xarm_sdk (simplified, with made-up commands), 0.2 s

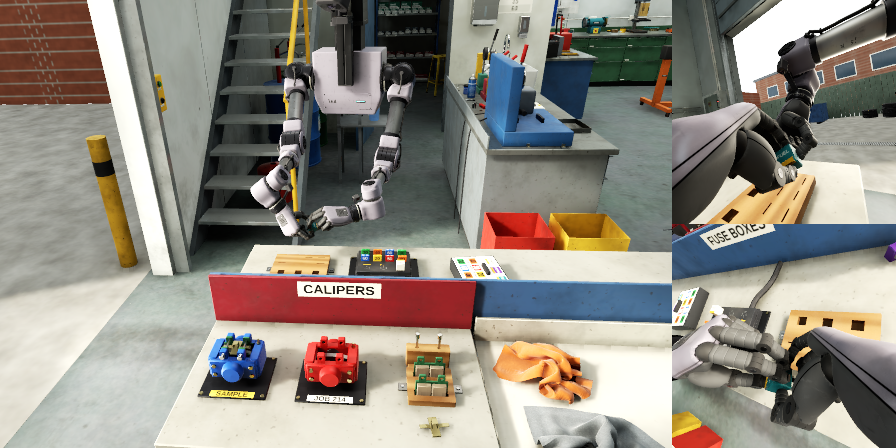R 591 -34 112, -60 61 -52, 77 24 -60, 13, tips 15 26 108, 22 63 110, 5 45 63, -12 42 56, -28 40 51. L 595 -27 129, 3 -76 -65, -62 50 -61, 22, tips 15 -29 124, 22 -66 125, 5 -66 125, -11 -40 59, -27 -38 54. Base. Camera 2037 392 884, -87 -20 -45, -21 98 -3
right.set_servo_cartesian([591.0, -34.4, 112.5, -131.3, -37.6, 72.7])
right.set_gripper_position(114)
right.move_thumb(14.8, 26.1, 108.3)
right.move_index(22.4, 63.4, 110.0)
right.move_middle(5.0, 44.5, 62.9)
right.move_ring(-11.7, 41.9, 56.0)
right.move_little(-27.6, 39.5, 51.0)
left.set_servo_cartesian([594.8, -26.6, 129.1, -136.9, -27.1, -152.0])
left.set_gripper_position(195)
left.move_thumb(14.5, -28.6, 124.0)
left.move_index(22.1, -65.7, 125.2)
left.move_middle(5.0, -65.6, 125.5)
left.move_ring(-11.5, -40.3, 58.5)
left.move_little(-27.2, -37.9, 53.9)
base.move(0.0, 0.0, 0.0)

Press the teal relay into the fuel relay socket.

right.set_servo_cartesian([591.6, -35.7, 112.8, -131.3, -37.6, 72.7])
right.set_gripper_position(0)
right.move_thumb(16.7, 35.7, 104.9)
right.move_index(21.4, 52.7, 104.7)
right.move_middle(5.0, 44.5, 62.8)
right.move_ring(-11.5, 41.5, 56.2)
right.move_little(-27.3, 39.2, 51.8)
left.set_servo_cartesian([594.9, -27.4, 129.1, -136.9, -27.1, -152.0])
left.set_gripper_position(66)
left.move_thumb(17.9, -55.7, 114.0)
left.move_index(21.2, -51.2, 120.7)
left.move_middle(5.0, -49.6, 119.5)
left.move_ring(-11.5, -41.3, 56.8)
left.move_little(-27.2, -38.3, 53.1)
base.move(5.0, -46.4, 0.0)
